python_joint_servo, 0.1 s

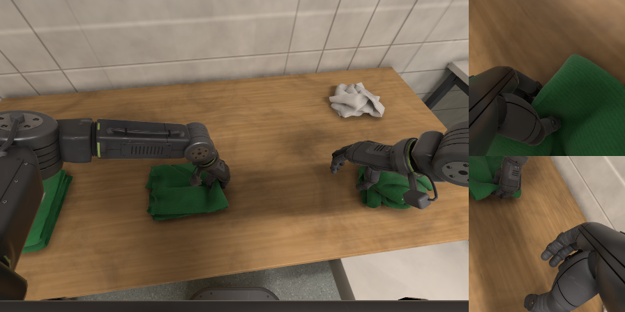R joints 69 92 -80 141 74 -46 12, 364 -244 1001, 0 0 -100, 75 66 0, 44, tips 12 11 104, 18 68 105, 3 68 105, -11 68 102, -23 70 92. L joints 74 29 -107 96 75 -55 -10, 436 66 820, -6 40 -91, -13 91 41, 2, tips 14 -35 103, 21 -51 105, 3 -48 104, -11 -46 102, -23 -47 92. Torso joints 765. Base. Head 0 55. Camera 125 -2 1424, 57 0 -82, 0 -100 0
right.servo_j([1.203, 1.601, -1.402, 2.462, 1.296, -0.804, 0.212])
right.gripper.move(0.044)
right.move_thumb(0.012, 0.011, 0.104)
right.move_index(0.018, 0.068, 0.105)
right.move_middle(0.003, 0.068, 0.105)
right.move_ring(-0.011, 0.068, 0.102)
right.move_little(-0.023, 0.070, 0.092)
left.servo_j([1.299, 0.500, -1.872, 1.679, 1.304, -0.952, -0.172])
left.gripper.move(0.002)
left.move_thumb(0.014, -0.035, 0.103)
left.move_index(0.021, -0.051, 0.105)
left.move_middle(0.003, -0.048, 0.104)
left.move_ring(-0.011, -0.046, 0.102)
left.move_little(-0.023, -0.047, 0.092)
torso.move(0.765)
base.move(0.000, 0.000, 0.000)
head.move(-0.001, 0.960)

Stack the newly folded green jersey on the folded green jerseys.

right.gripper.move(0.045)
right.move_middle(0.003, 0.067, 0.105)
right.move_ring(-0.011, 0.067, 0.102)
left.servo_j([1.318, 0.533, -1.855, 1.724, 1.319, -0.954, -0.173])
left.gripper.move(0.000)
left.move_thumb(0.016, -0.061, 0.088)
left.move_index(0.017, -0.034, 0.098)
left.move_middle(0.004, -0.042, 0.101)
left.move_ring(-0.011, -0.045, 0.102)
